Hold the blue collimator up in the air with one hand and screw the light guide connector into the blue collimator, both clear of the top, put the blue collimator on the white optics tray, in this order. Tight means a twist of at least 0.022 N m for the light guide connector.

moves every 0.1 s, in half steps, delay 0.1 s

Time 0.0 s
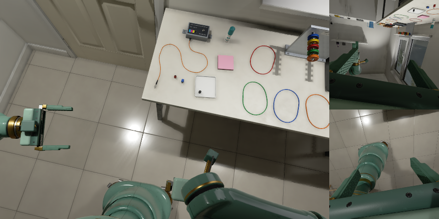C574 R515655235501600499599499484110e580604206 L422661279598517503498490599110e329630220

hold
R501494511502500499500 L505494504496498500500
R500488531506500499491 L513484512487496502491
R501478554510500502500 L524474521477492503500
R503470575513500500494 L532464531469488505489
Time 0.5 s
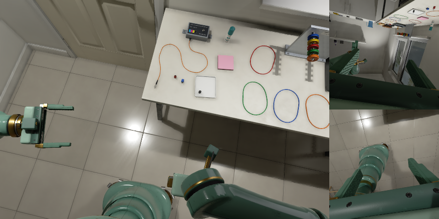C574 R515653239501600502599500484101e580603207 L424659281598519504496496600101e329630221

R501464589518502500500 L536456535462486506500
R500460601520502499493 L541452540461486507493
R500458606521500501500 L543448541458484506500
R501456607521500501493e476500537 L544448542456482507493
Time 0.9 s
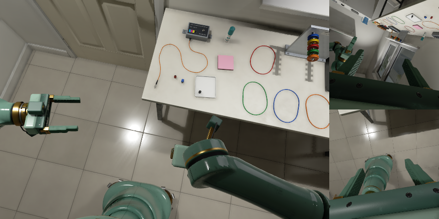C574 R515645260501599515599501483088e577601214 L432649289597524508486524596086e332626229

R503456606521502501500e473502539 L543448541454482508500
R503456606522502500493e469502541 L543448541456484507492
R502456609522502500500 L543448541455484505500
R503456606522500500493 L543448541455484505493
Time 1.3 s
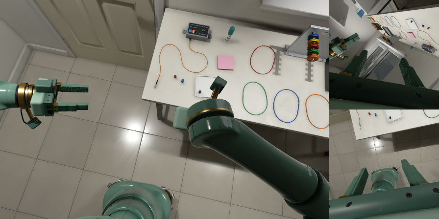C574 R516636283501596529598504483074e571601222 L442638298594532510473553580071e337619242

R503454606522500500500 L543448541456484507500
R503454606522502500493 L542450539456482507492
R501454607522502500500 L542448539454482508500
R501454607522502500494 L543448541456484507493
